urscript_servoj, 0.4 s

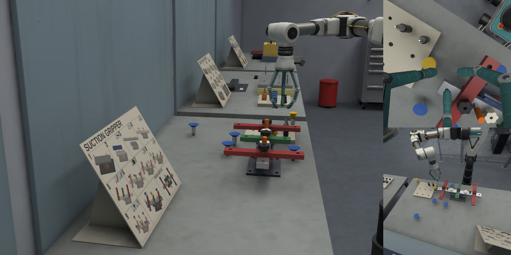R joints 94 75 -96 114 -90 88 129, 411 -325 184, 0 0 -100, 1 100 0, 39, tips 0 -26 199, 22 13 199, -23 13 199. Torso joints 446. Base. Camera 455 1519 603, 17 -95 -27, -98 -18 0
servoj([1.6463, 1.3148, -1.6724, 1.9849, -1.5756, 1.5309, 2.2469])
rq_move(197)
set_thumb([0.000, -0.026, 0.199])
set_index([0.022, 0.013, 0.199])
set_middle([-0.023, 0.013, 0.199])
set_torso([0.446])
set_base([0.000, 0.000, 0.0000])

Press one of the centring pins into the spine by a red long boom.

servoj([1.6105, 1.5393, -1.6455, 1.8882, -1.5944, 1.5332, 1.9275])
rq_move(198)
set_index([0.023, 0.013, 0.199])
